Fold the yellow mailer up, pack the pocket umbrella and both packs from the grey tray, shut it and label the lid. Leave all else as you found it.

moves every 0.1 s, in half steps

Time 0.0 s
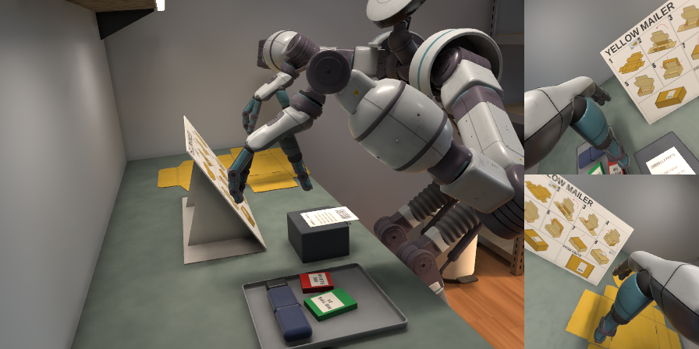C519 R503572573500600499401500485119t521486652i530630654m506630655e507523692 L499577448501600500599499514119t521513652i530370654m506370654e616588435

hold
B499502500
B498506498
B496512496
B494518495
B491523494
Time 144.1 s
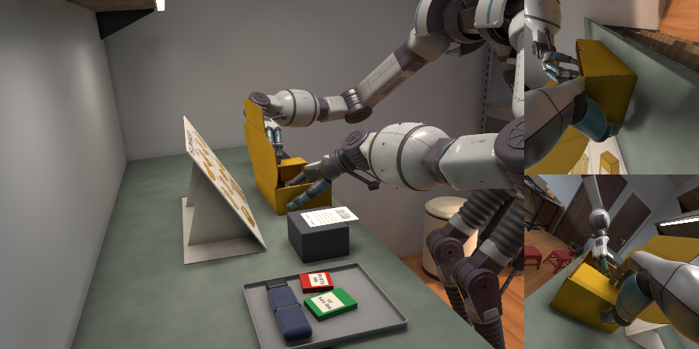C519 R502601571501591458519458411060t522517653i530597655m505597655e586578671 L511615517423559475525492404011t521459653i530427654m506427654e606555404

R495514491537488509500t500508500i500496500m500498500
R498516491537490509500t501516498i500490499m500495499
R499518493539496508500t502526495i500483497m501491498 Lt500496499
R499522496536502507500t501517497i500487498m501494499
R496524495529502508500t501515497i500490498m500494499
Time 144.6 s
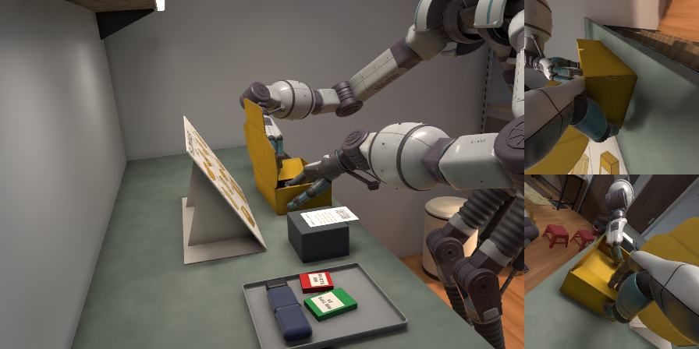C519 R501605571496599489526491404035t522532652i530586653m506589653e577570670 L511615517423559475525492403011t521458653i530427654m506427654e606554404

R495526496517502512500t501514498i499493499m500495500 L501506502
R493528498504500522500t501515497i499493499m500495499 Lt500495499
R496526501495500529500t501516496i500493499m500495499
R498524501492500532500t501517496i500492499m500495500
R500522503491500530500t501517496i500493499m500496500 Lt500494499
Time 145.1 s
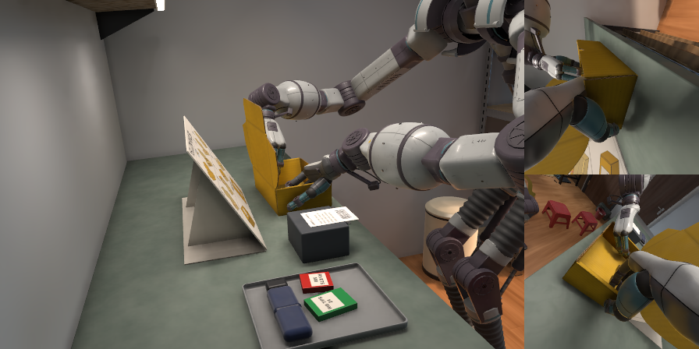C519 R499609572477597495526501403020t522540651i530578652m506581652e582571673 L511615516423559475525492404011t521459654i530427654m506427654e606554404

R498522501491498527500t501516496i500493499m500496500 Lt500493499
R495526504492498526500t501518495i500491498m500496499
R492528503491500525500t502519494i500488497m500496499
R491532505493500523500t502520494m500496499 Lt500493498
R491534507494500525500t502521493i499487496
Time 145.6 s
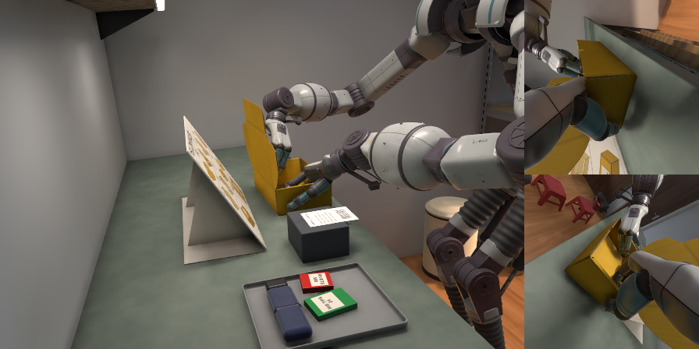C519 R499610572457589487526499404016t522541651i530578653m506577652e592574679 L511615516423559475526492404010t522458654i530427654m506427654e606555404

R486536508496500524500t502522493i499486496m500496499
R486538508496500521500 Lt499493498
R483538511496500521500t503523493i500484496
R481538512496502521500
R481538512498502517500t503524492i500482495m500494498
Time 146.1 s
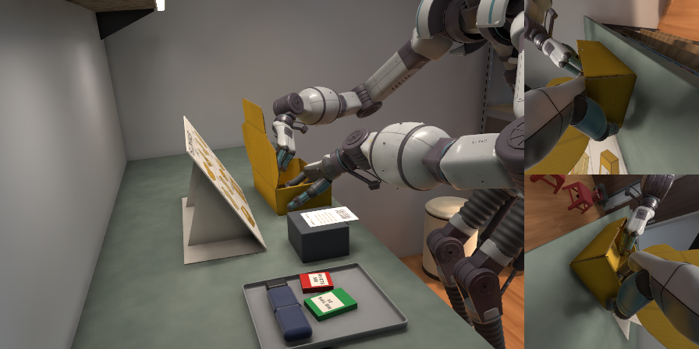C519 R498611573441579482527498404016t521543651i529581653m506578653e600577683 L511615516424559474526492404010t521457654i530427654m506427654e606555405

hold
Rt504524490i500480494
hold
hold
R486526508
R491516507
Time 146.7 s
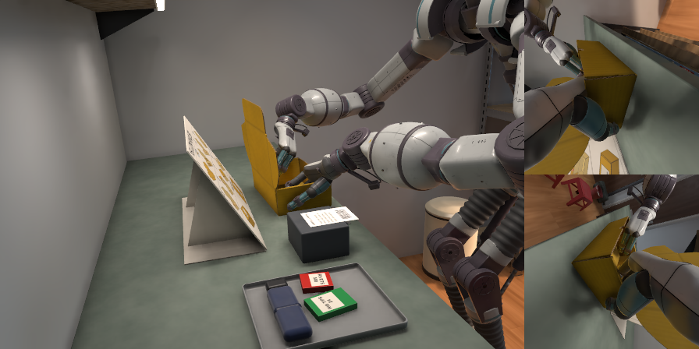C519 R498611573439577481527498404016t521544651i529581653m505578653e602577684 L511615516424559474527492404010t521457654i530427654m506427654e606555405

R495508504
R498502501 Lt500493497
R500500503496502501500
R498500504488500497500
R496500505482500496500
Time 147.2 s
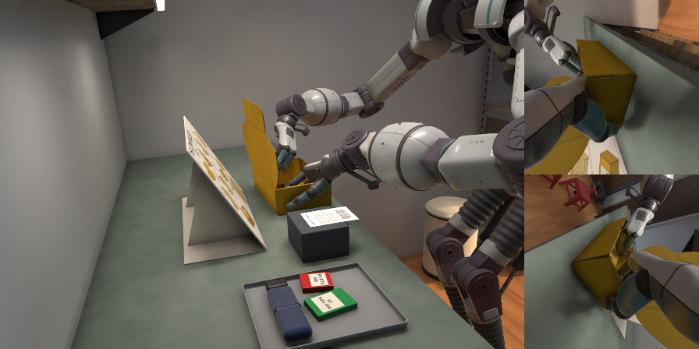C519 R499610574439577480526496404015t522543651i529580653m505577653e603577685 L511615516424559474526492404010t521457653i530427654m506427654e606555404

R495498504482502496500t503527489i500479494m501492497e512500506
R495500504489502499500 L501506502499504506500
R497500502 Lt500492498
Rt504527490m500491497
hold
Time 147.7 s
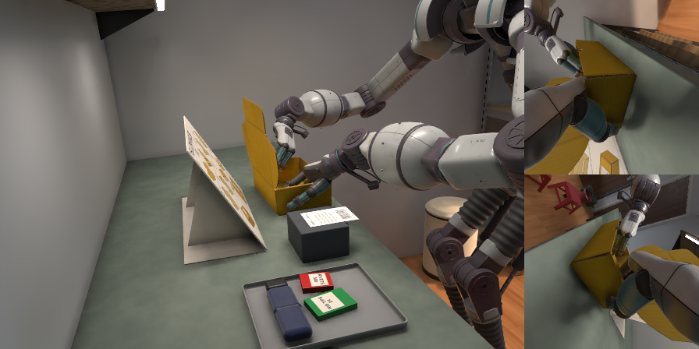C519 R498610574441576473526486404009t521546650i530575653m506576653e605577686 L511615516424559475525491404010t521457653i530427654m506427654e606554404

hold
Rt504525490i500486495m500491497 Lt499492498
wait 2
Lt500491498
R499504496504500502500 L500506503
R501506494512500509500
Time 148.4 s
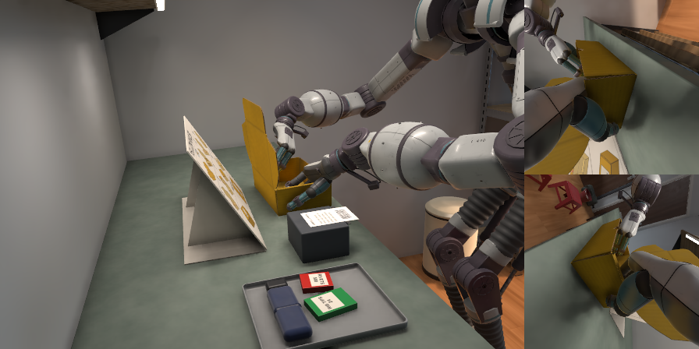C519 R498610574440576474526488404004t522549651i531571653m505574653e605577686 L511615516424559474525491404010t521457653i530427654m506427654e606554404

R501508494518500514500 Lt500491498
R504512495521502517500
R502512496517502512500t503522491i499488496m501493497
Rt502519492i499490496m501495498
R495512496501498504500t502518493i499491497m501496498
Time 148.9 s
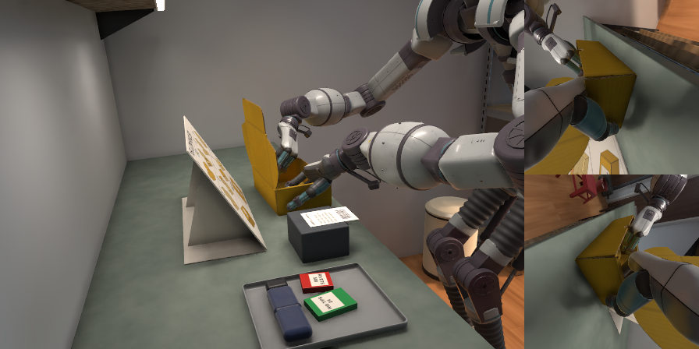C519 R498611574432572484526503403004t522548651i530572653m506573653e604576686 L511615516424559474526491404009t521457654i530427654m506427654e606555404

R489512496493496511500t502516494i499492497
R486516495491496517500m500497498
R489524496490498523500
R494526499493498518500
R497522500497500510500t503517493i500490497m500495498 Lt500490497
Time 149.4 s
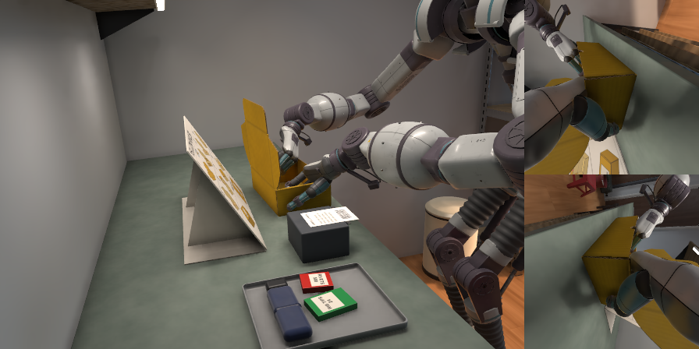C519 R497612574424561478528500404004t520548650i529572653m506574653e609578687 L511615516424559474526491404011t521458654i530427654m506427654e606555404

R496518498500500503500t504518493i500487496 Lt500489497
Rt505520492i500485495m500493498
Rt505521492 Lt500489496
hold
Rt505520493i501487496
R494516499501500502500t504518494i501489496m501495498 Lt500488496
R492520496497498512500t504517494
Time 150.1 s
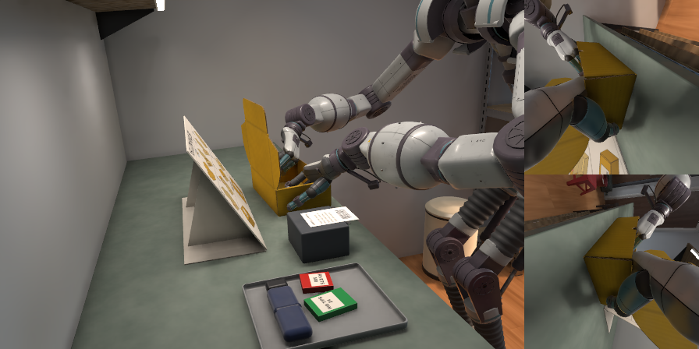C519 R497612573423559478528500404004t520548651i530572653m505573653e610578687 L511615516424559474526491404011t521458653i530427654m506427654e606555405

R488524494493494523500t504515495i500490497m501496499
R489524496495496519500t504515495i500491497
R488524497t503515495i499492497 Lt500487496
Rt502514495i499492497m500497498 Lt500486496
Rt502513496i499493498
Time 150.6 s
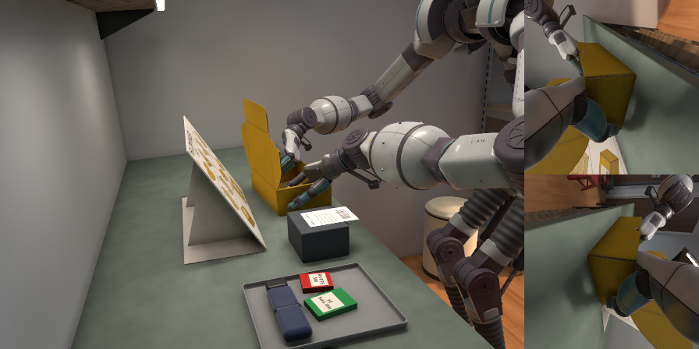C519 R496612573419554476529500404004t521547651i530571653m506572653e611579687 L511615516424559473527491404011t521459653i530427654m506427654e606555405

hold
Rt503515495i500491497
Lt500485496
hold
R493516498498498507500 L498506504501504504500
R497506500500498500500 L497504502502502499500t500485496
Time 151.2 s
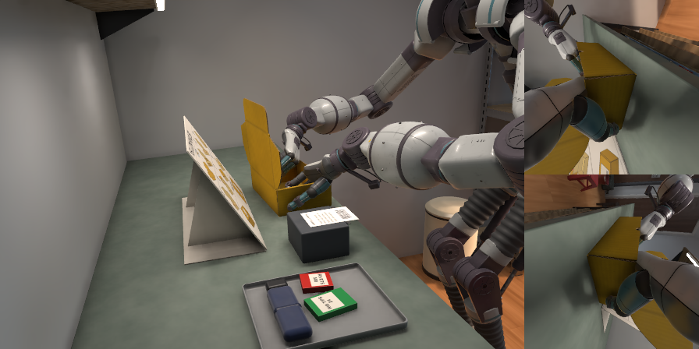C519 R496612573419554476529500404005t521547651i530571653m506572653e611579687 L511615516424559473527491404011t521458653i530427654m506427654e606555405

R504502502500500497500 L497502502502504499500t500485496
R515500503500504500500 L502502503503508500500
R524502504500506503500 L511500507502510503500
R528502504498506504500 L513500507502510503500
R521500501499504498500t501508498i500496499m500498500 L512500506506506505500t502492497i500497500m500497500
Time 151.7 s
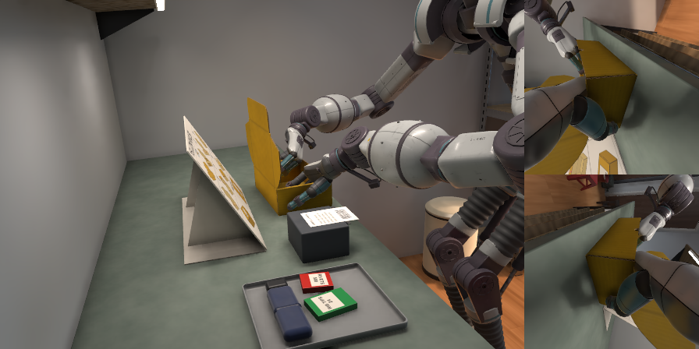C519 R500611575420556479526500403005t521547651i530571653m506572653e614579689 L512615516425561475525491404007t520455653i530427655m506427654e606553404

R510498497501498492500t499500500i499500500m500500501 L509498498515500506500t502497497i500493500m500493500
R502494496503496488500i500501500m500501500 L506496498518498507500t501494497i500498500m500498500
R498494497503498490500t500500499 L503494498512500503500t501498497i500497500m500497500
R500480500503500488500t500500499i500501499m500502499 L504474502507500492500t501504499i500495500m500495500e493474491
R500450500506500478500t500500499i500501500 L509436505507502479500t500511500i500491500m500491500e471438482
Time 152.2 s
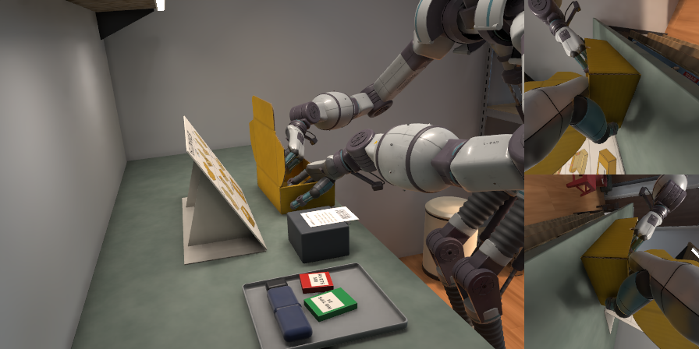C519 R501610574425562479526500404009t521544651i530573653m506574653e612577689 L514613516425563479527500404015t522456651i530421654m506421654e610553402

R503420500508500468500t500499500i500503500m500503500 L512404506509502470500t500506501i500499500m500498500e463414478
R508408501509500463500t500492501i500507501m500507501 L518400504512500463500t499508502i500499500m500498500e464408480
R512410509511492466500t500494501i500505501m500505501 L525410490508500468500t499507502i500498500m500498500
R510420520512480476500t500491501i500507501m500507501 L535430463505500481500t500510501i500493500m500493500
R505432526512470483500t501490501i500508501m500508501 L540450441504496489500t500511500i500491500m500491500
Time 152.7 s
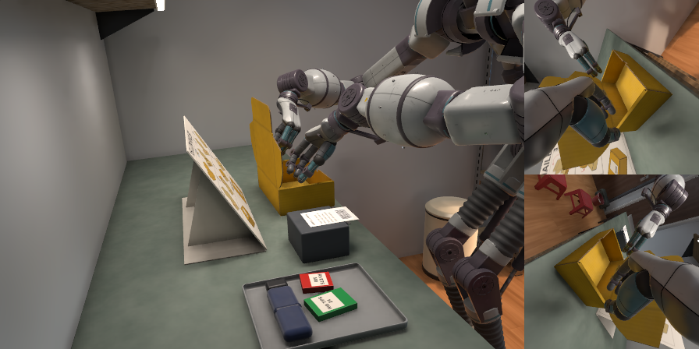C519 R504590576443581482532501405023t521537652i530580654m506581654e597567690 L519592514441579484526500403035t521469653i530414655m506414654e606534395

R502434529511466484500t501491501i500507500 L539460427507484492500t500511500i500490500m500489500
R498434527512464486500 L531466420511474491500t500511500i500489500m500489500
R495436526512466486500i500502500 L522474414514468489500t500511500i500489500m500489500
R494436525512466486500t500499500 L514478413514466489500t500509500i500491500m500492500
R492434522512466486500 L508486410514466489500i500495500
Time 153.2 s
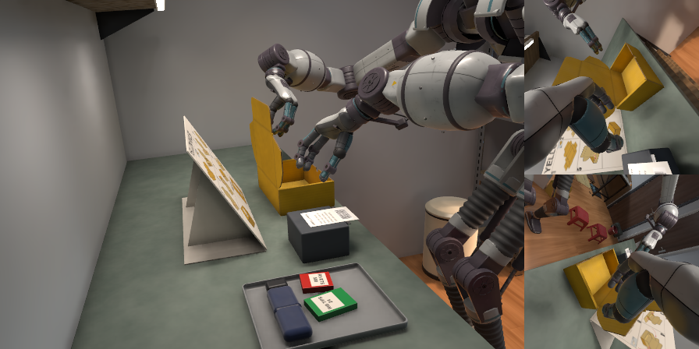C519 R504574583459588476559505419039t521529653i530588655m506588654e584556688 L527584494451585481546507411069t521486653i530397655m506397654e625523385

R488432517512464486500 L504490408515466491500
R481434512512464486500 L499494407515466491500
R472438504513466487500 L494498408514466489500
R461444495513466487500e415448439 L490502409514466489500
R449458484513466487500e414430438 L489506407514466489500
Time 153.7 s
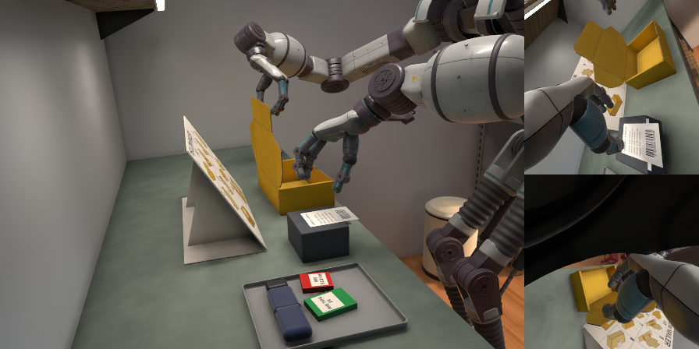C519 R500559585476594474581504441039t521528653i530588655m506588654e566546677 L527583471465591480571512430073t521489653i530396655m506396654e641514381

R442476474515466486500e414416435 L486508407514466489500
R445490472513466487500e423416433 L484508408515466491500
R455500474513466487500e434428435 L484512408515464491500
R469504483509474493500e454446450 L484512408515464491500
R487504493508486497500 L484514408514466489500
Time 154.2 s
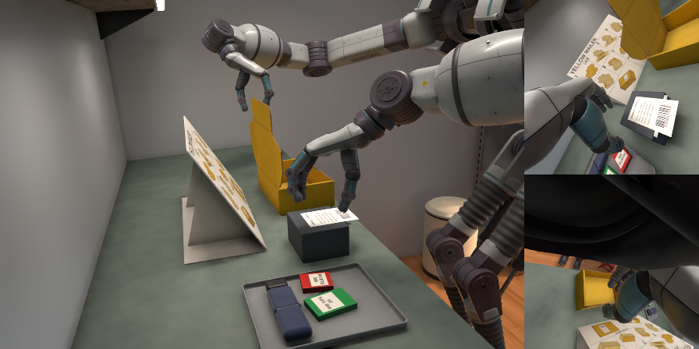C519 R489556579494598479594499467039t521528653i530588655m506588654e549528661 L524586448479597484589512457073t521489653i530396655m506396654e649508380

R497500500503496500500 L483514409514466489500
L484520411514466489500
L485528413514466492500
L485538415514466492500
L488544429514466489500
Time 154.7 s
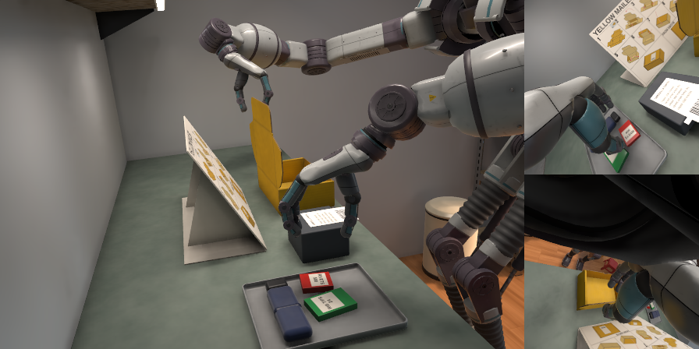C519 R488556579494598480595500468039t521528653i530588655m506588654e548527660 L521591428491599492598508483073t521489653i530396655m506396654e652506380

L489542453514466489500
L494532476509472493500
hold
L502504499500496500500
L501500502
